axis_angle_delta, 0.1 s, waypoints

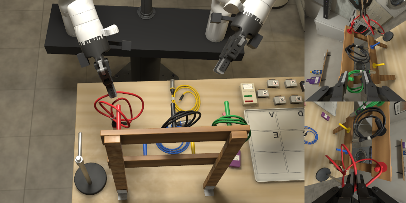R 664 -75 1279, 69 35 -63, 63 11 76, 5. L 612 227 1339, 77 -48 -42, -50 -5 -87, 32. Camera 1172 37 2215, -45 0 -89, -3 100 2

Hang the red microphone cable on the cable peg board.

right position: 2.0 0.4 4.4; rotation: 0.23 -0.83 -0.50 0.4; gripper: 0.0
left position: 0.0 0.0 0.0
